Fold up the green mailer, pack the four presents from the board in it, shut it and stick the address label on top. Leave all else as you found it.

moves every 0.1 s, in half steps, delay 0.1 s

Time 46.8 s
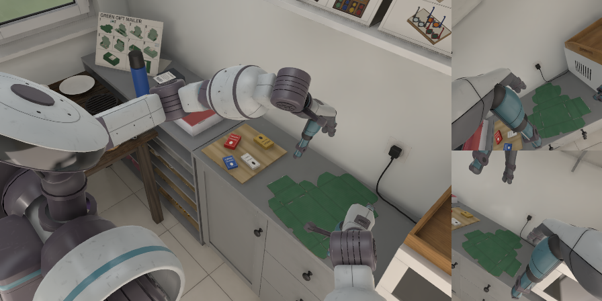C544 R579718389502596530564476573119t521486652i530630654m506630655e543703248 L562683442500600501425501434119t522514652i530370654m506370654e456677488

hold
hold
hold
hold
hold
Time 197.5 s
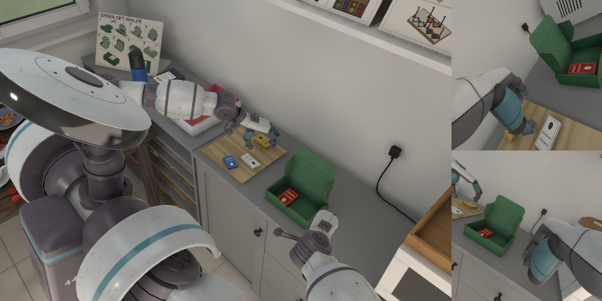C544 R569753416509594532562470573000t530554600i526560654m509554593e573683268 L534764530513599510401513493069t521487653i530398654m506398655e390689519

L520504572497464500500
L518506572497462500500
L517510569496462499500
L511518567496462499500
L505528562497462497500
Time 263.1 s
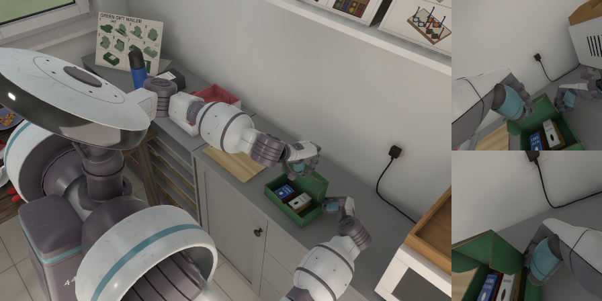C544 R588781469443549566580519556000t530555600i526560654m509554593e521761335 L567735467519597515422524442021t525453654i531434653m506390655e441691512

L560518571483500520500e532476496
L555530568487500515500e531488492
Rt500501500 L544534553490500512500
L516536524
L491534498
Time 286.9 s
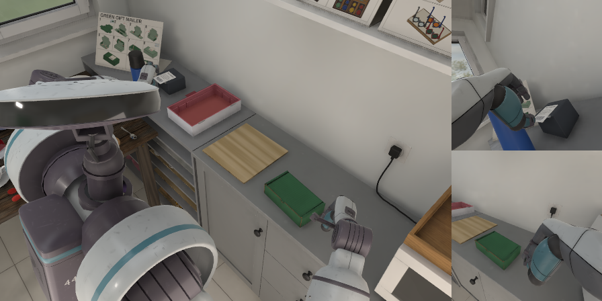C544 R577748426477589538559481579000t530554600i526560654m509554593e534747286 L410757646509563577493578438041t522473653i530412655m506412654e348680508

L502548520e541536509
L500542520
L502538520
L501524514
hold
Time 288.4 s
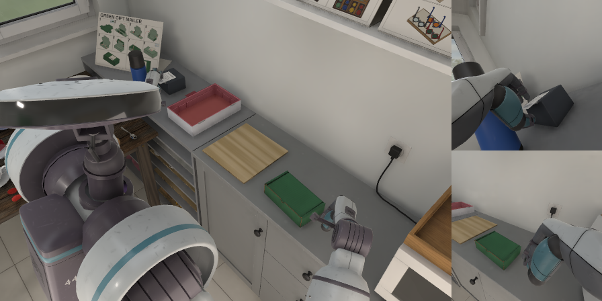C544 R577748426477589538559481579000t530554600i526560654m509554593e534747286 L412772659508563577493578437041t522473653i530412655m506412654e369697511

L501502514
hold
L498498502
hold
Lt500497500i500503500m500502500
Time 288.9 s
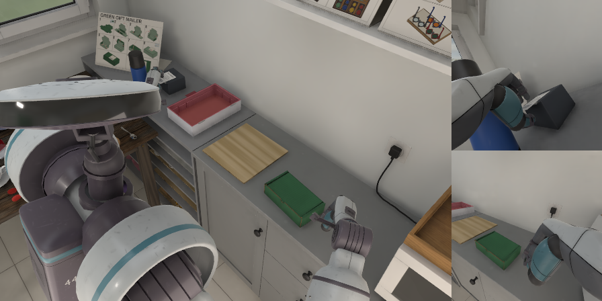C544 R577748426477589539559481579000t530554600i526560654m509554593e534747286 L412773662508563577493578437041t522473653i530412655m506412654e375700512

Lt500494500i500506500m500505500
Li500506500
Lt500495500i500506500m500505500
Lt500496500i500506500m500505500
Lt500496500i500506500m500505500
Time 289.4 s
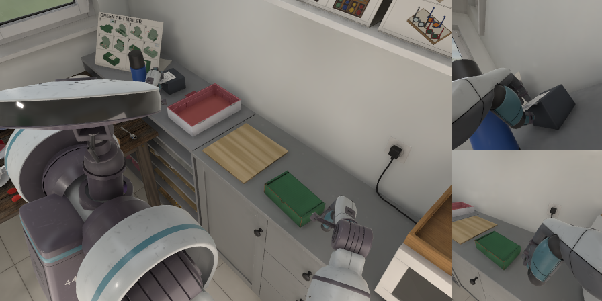C544 R577748426477589539559481579000t530554600i526560654m509554593e534747286 L412773662508563577493578437028t522466653i530419655m506417654e375700512

Lt500496500i500506500m500505500
Lt500495500i500506500m500505500
Lt499495500i500506500m500505500
Lt499495500i500507500m500505500
Lt500495500i500507500m500505500
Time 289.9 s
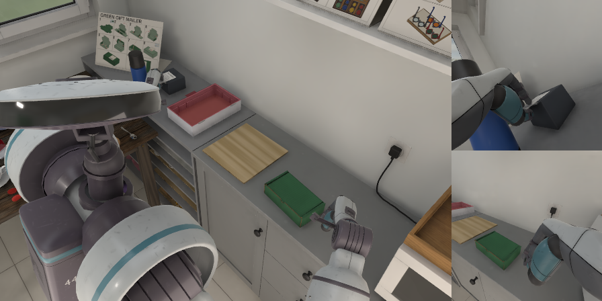C544 R577748426477589539559481579000t530554600i526560654m509554593e534747286 L412773662508563577493578437012t521459653i530429655m506425655e375700512

Lt500495500i500503499m500505500
Lt500499500i500501499m500505500
Lm500506500
Lt500497499i500504499m500501500
Lt501493498i500506498m500501499
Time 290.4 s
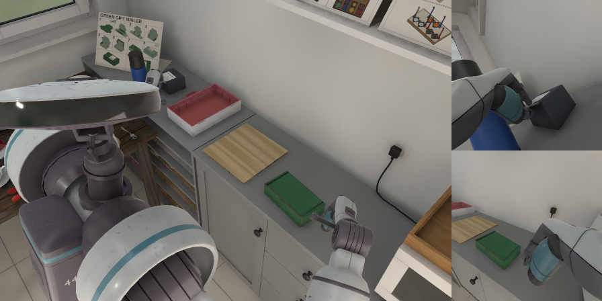C544 R577748426477589539559481579000t530554600i526560654m509554593e534747286 L412772662508563577493578438006t521457654i530430655m505432655e375700512

Lt501492498i500507498
hold
Lm501502499
L502502500t500495499
Lt500494499i500507498
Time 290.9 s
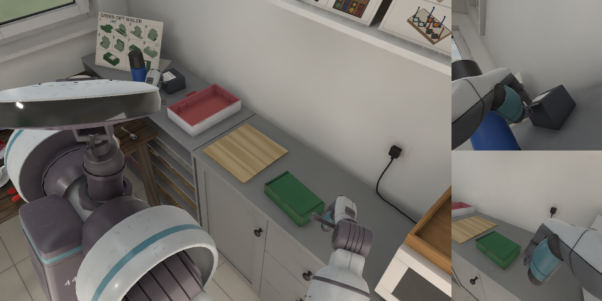C544 R577748426477589539559481579000t530554600i526560654m509554593e534747286 L412772662508563578493578438002t522453653i530431655m506432654e375700512

hold
hold
L502502500
hold
hold
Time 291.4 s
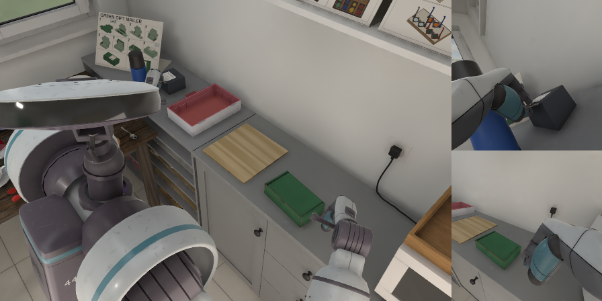C544 R577748426477589539559481579000t530554600i526560654m509554593e534747286 L412772661508563578493578438000t522452653i530431655m506432654e375700512

hold
L502502500
hold
hold
L502502500
hold
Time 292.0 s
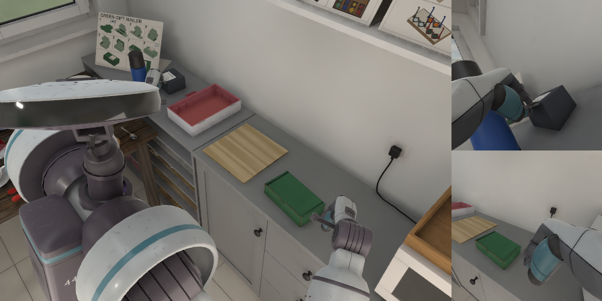C544 R577748426477589539559481579000t530554600i526560654m509554593e534747286 L412772662508563578493578438001t522452653i530431655m506432654e375700512

L502500500
L504492502
L506484502
L508476505
L508474505t502496498i499504498
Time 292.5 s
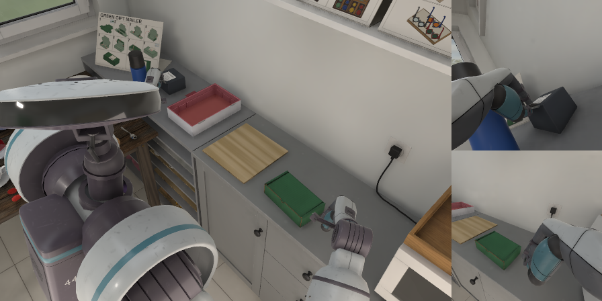C544 R577748426477589539559481579000t530554600i526560654m509554593e534747286 L412770662508563577493578438000t521452653i530433655m506432654e373698512

L509468509t502498499i500502499m499501500
L511466509
L513462511i500501500
L513458511
L517450509t501497499i500502499e491470507
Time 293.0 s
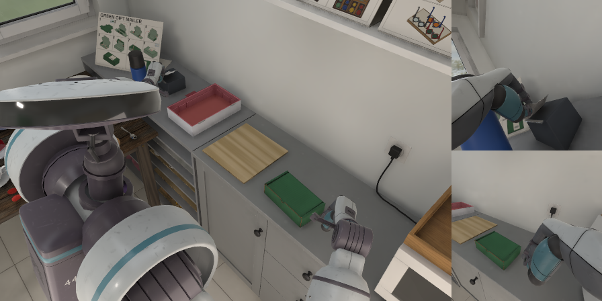C544 R577748426477589539559481579000t530554600i526560654m509554593e534747286 L415761664508563577493578437000t522452653i530434654m505432654e371694513

L518444505i500503499e483464507
L523440490
L531448468t500496499m501502499
L536448449
L537454437
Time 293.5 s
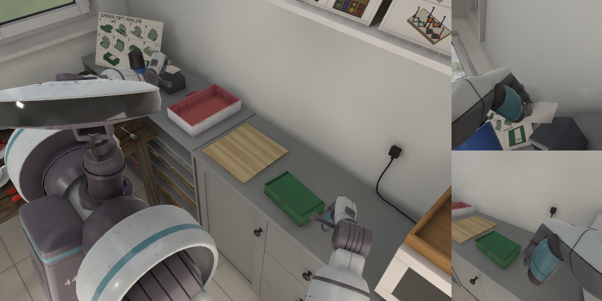C544 R577748426477589539559481579000t530554600i526560654m509554593e534747286 L421747662508563577493578437000t522452652i530435654m506432654e364685514

L531470436t501495499m500502499
L522482444i499503499
L516492445
L514494445t500495498i500504499
L514492445
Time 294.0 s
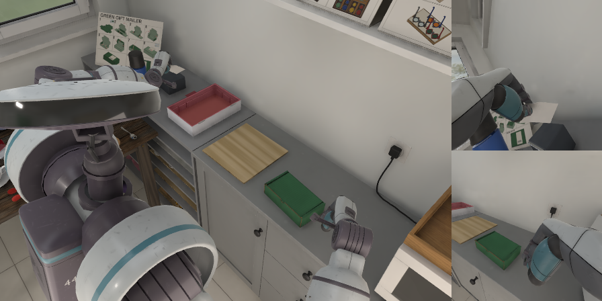C544 R577748426477589539559481579000t530554600i526560654m509554593e534747286 L428739646508563577493578438000t522451653i530434655m506433654e352677511

L514492445e477474492
L514492445
L514492447
L509500467
L503500490
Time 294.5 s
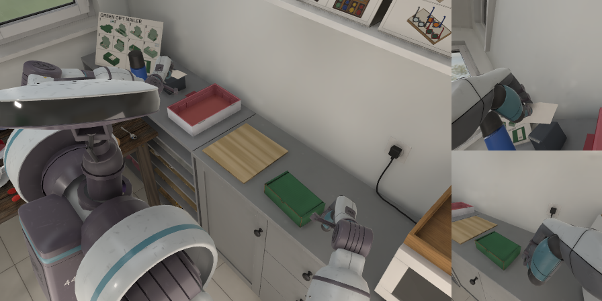C544 R577748426477589539559481579000t530554600i526560654m509554593e534747286 L432737631508563577493578438000t522451652i530435655m506433654e345671509

hold
hold
L500500500 E498500
E483503
E455508
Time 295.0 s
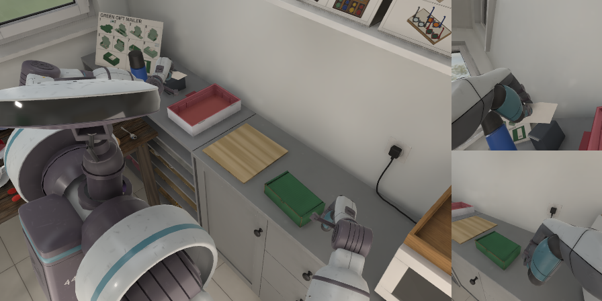C544 R577748426477589539559481579000t530554600i526560654m509554593e534747286 L432737630508563577493578437000t522451652i530435655m506433654e345671509

E420514
E389520
E369524
E363525
E373523
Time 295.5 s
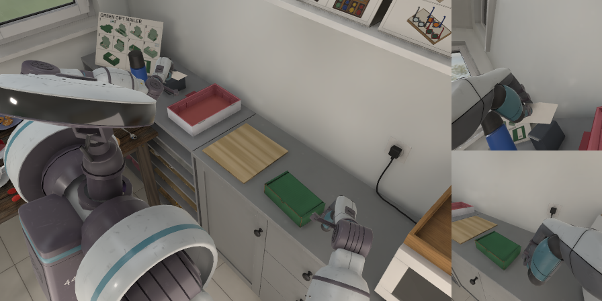C544 R577748426477589539559481579000t530554600i526560654m509554593e534747286 L432737630508563577493578437000t522451652i530435655m506433654e345671508

E397518
E432512
hold
hold
hold
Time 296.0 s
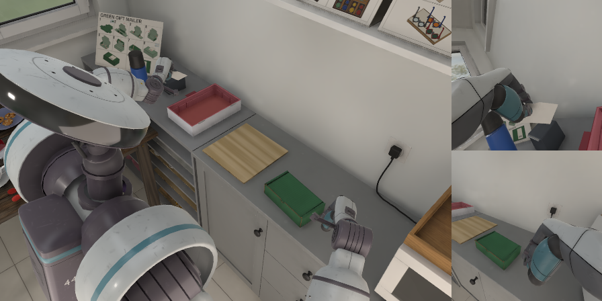C544 R577748426477589539559481579000t530554600i526560654m509554593e534747286 L432737630508563577493578437000t522451652i530435655m506433654e345671508

hold
hold
hold
R500500513500496500500 L522502461503502503500
R499500523498492499500 L544504422505506507500
R500502528497492500500 L557506404506506508500
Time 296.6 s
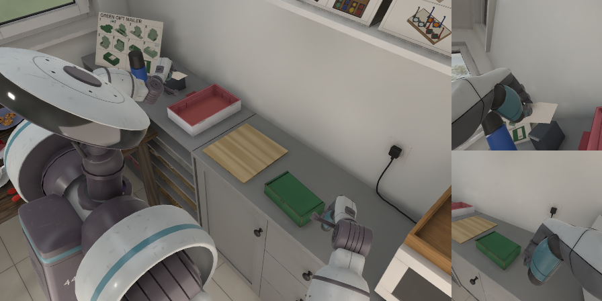C544 R577748427476589538558481579000t530554600i526560654m509554593e535747287 L434737627508562578492578438000t522451652i530435655m506433654e345671508

R501502527499494502500 L556504406508504506500
R500502528500492500500 L556506406508504506500
R500500528498492499500 L554506407506506508500
R500500528498492499500 L556506406506506508500e512510505
R498500527500492500500 L556506406506506505500e518514507
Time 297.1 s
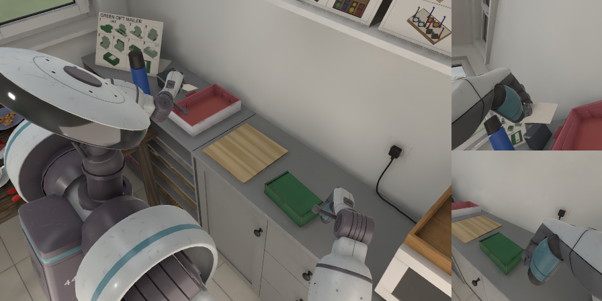C544 R577748434474590535552483584000t530554600i526560654m509554593e539746294 L448738602508558581484581444000t522451652i530435655m506433654e344673508

R498502527500492500500 L559506406506506505500e520520507
R500502528500494500500 L557508404506506508500
R501500530498494499500 L556506406506506508500
R500504528498492499500 L554508404506504508500
R500500528500492500500 L554504407508504506500
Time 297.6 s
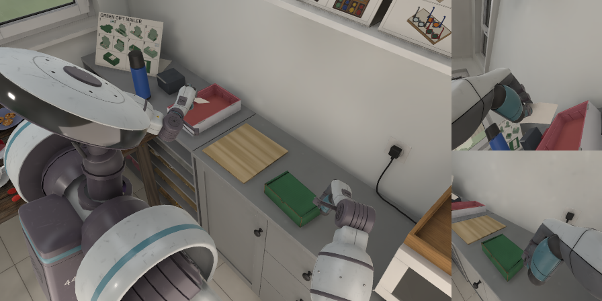C544 R576748442472590532546483587000t530554600i526560654m509554593e543746302 L463739576509554584477583449000t522451652i530435655m506433654e349678509

R501502527500492500500 L556506406508506506500e538536508
R501502524500490500500 L557506404508506506500e543538508
R502506523501490498500 L557504407508506506500e547544506
R506502524503490500500 L560504410508506506500e551548504
R505508522502488501500 L562510411506506508500e557550504
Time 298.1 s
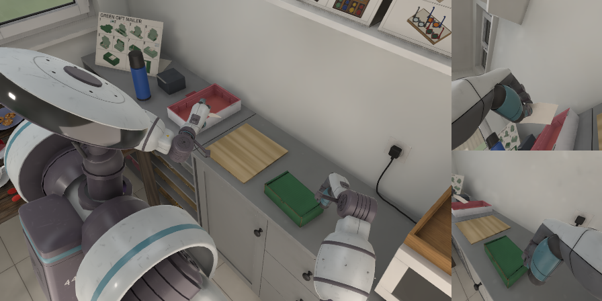C544 R576749449470591530538483591000t530554600i526560654m509554593e546745309 L477739552510548587470585457000t522451652i530435655m506433654e359689511

R505504522503488500500 L565508416508506506500e562552500
R506506521503488500500 L570510420508506506500e569554498
R509508518503488500500 L574514424508506506500e575554495
R508506515503488500500 L577512427509506508500e579552493
R508508515504488501500 L580512429509506508500e581550490
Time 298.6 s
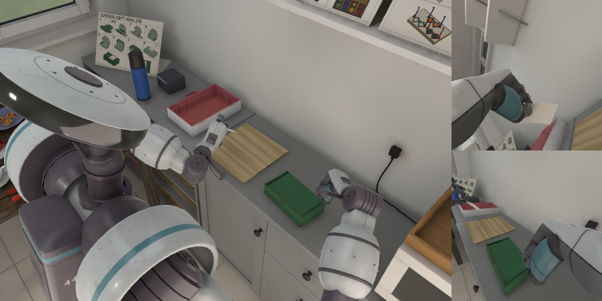C544 R578751455466590528527481594000t530554600i526560654m509554593e549744316 L495742529512543589463585464000t522451652i530435655m506433654e377703511

R508512515503488503500 L582516430506506508500e584548487
R510508516503486500500 L584516432506508508500e585544486
R510508516503486500500 L582514430509508508500e585540483
R508512515504486501500 L581518432509508508500e575554469
R511506515504486501500 L584512432508508506500e568560460
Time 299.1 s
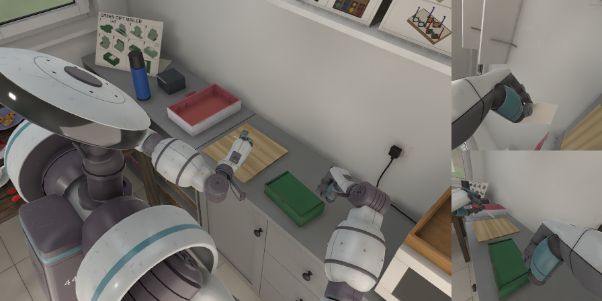C544 R580754459462589526516479596000t530554600i526560654m509554593e551742322 L517745511514537592454585473000t522451652i530435655m506433654e400715507

R511510512504486501500 L581514432506506508500e570550460
R510510513504486501500 L581514432508508506500e579536465
R511508515504486501500 L582514430508508506500e581526466
R511512515503484500500 L581518432508508509500e581524463
R511508515504484501500 L579514434508508506500e579522462
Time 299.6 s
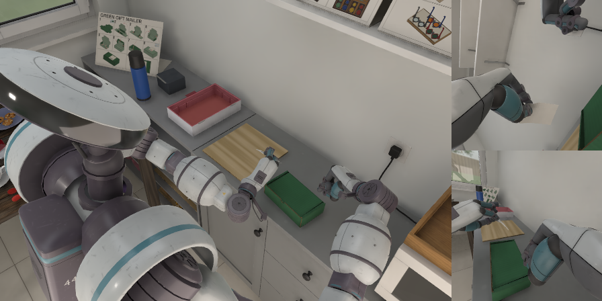C544 R582756462458588524503475597000t530554600i526560654m509554593e552740329 L539749492517531593447583482000t522451652i530435655m506433654e420727497

R510510516504486501500 L575516432506506505500e577520458
R508512515503486500500 L568520432503504505500e573522454
R511506515503486500500 L564516433e567520452
R510510513504486501500 L558520431e552536439
R510510513504486501500 L551520436500502500500e535544433
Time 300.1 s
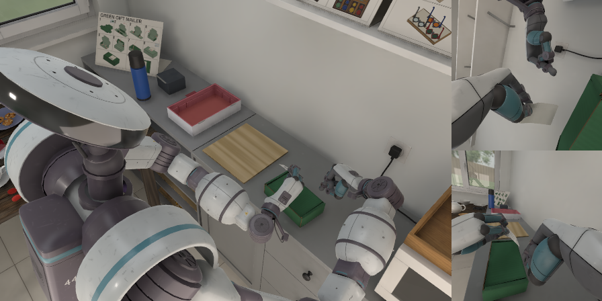C544 R585758466455587521489471595000t530554600i526560654m509554593e555737339 L559753475519527594443581488000t522451652i530435655m506433654e441733485

R506504508 L529512459e518530457
L509502486e503508487
hold
L497500503500502500500
hold
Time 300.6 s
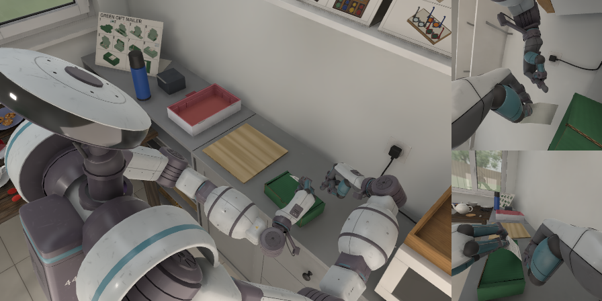C544 R586759468453586520484469594000t530554600i526560654m509554593e556735343 L566756465519527594443581489000t522451652i530435655m506433654e446739475

R500502500
R502502501
R502502501
hold
hold
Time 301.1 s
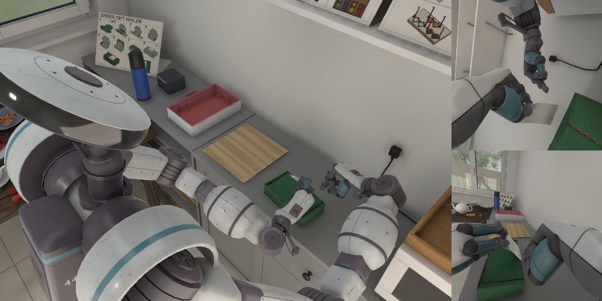C544 R586760468453586520484469594000t530554600i526560654m509554593e556735343 L566756466520527594443581489000t522451652i530435655m506433654e446739476

hold
L503514497
L505530494
L502536491
L498534490
L491534489501500498500
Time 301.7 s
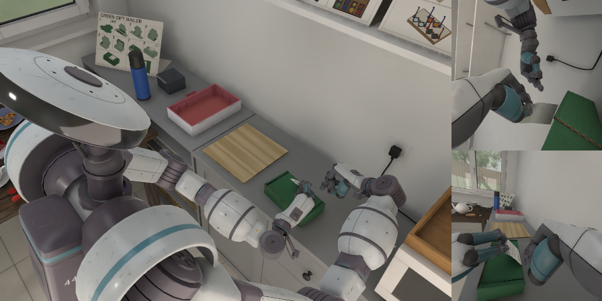C544 R586760468453586520484469594000t530554600i526560654m509554593e555735343 L566761465520527594443581489000t522451652i530435655m506433654e446741473

L485534487503500497500e497512487
L485532490501500496500e498508490
L489526491503500497500
L494514495
L497508497
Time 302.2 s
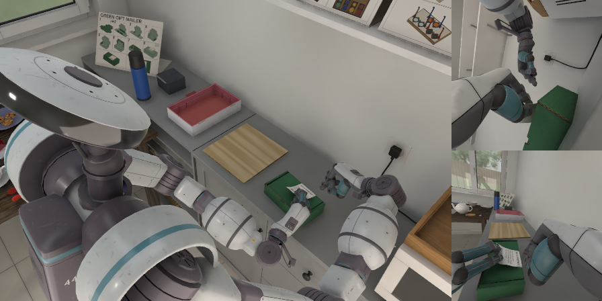C544 R586759468453586520484469594000t530554600i526560654m509554593e556735343 L563769462521525595445583491000t522451652i530435655m506433654e445744470

hold
hold
L497498497
L494498495
L494500495e491508495
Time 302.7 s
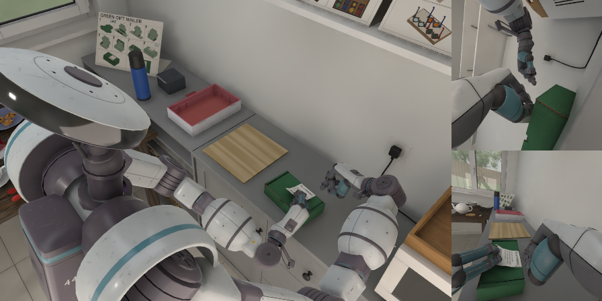C544 R586760468453586520484469594000t530554600i526560654m509554593e556735343 L563770462521524595445583491000t522451652i530435655m506433654e445744469

L494504495e488514490
Le491510492
hold
hold
hold
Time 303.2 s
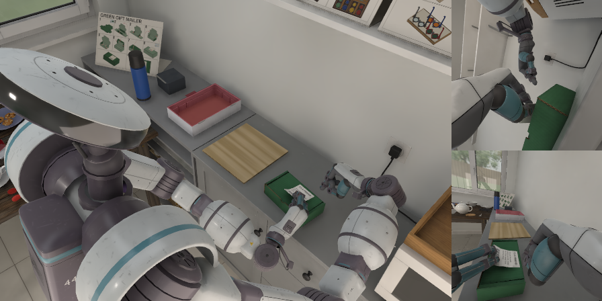C544 R586760468453586520484469594000t530554600i526560654m509554593e556735343 L561770461520524595445583491000t522451652i530435655m506433654e443746468

hold
hold
R476522513
R453544525
R444550526500498500500
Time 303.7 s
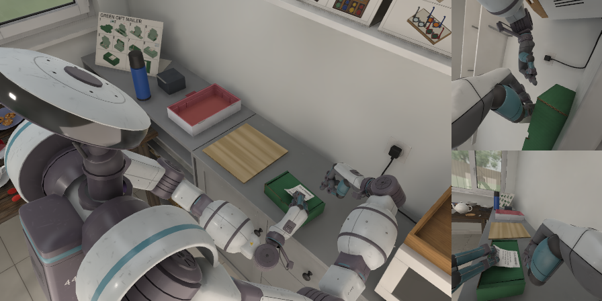C544 R585761469453586520484469594000t530554600i526560654m509554593e555736344 L562770461521524595445583491000t522451652i530435655m506433654e443746468

R455536519
R463532513
R472536508
R486530504
R494526500
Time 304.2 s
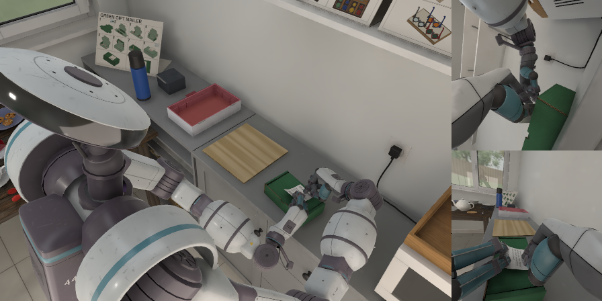C544 R573772474453586520483469594000t530554600i526560654m509554593e548742345 L561770461520524595445583491000t522451652i530435655m506433654e443746468

R498522499
R498520499
R497526500
R499532502i499502501
hold
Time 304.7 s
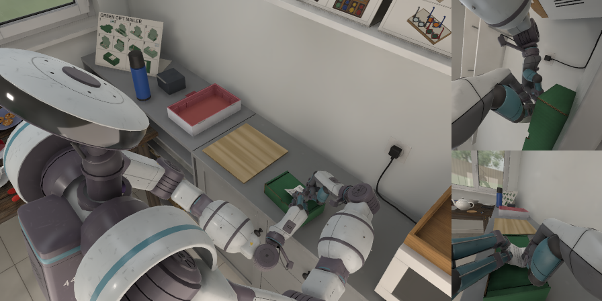C544 R572775474453586521483468593000t530554600i526560654m509554593e547743346 L561770461520524595445583491000t522452652i530435655m506433654e443746468

R498532499
Ri499501500
Ri499500500
Ri499500500 Lt500495499i500502499
Ri499501500 Lt500498500i500501500m500501500
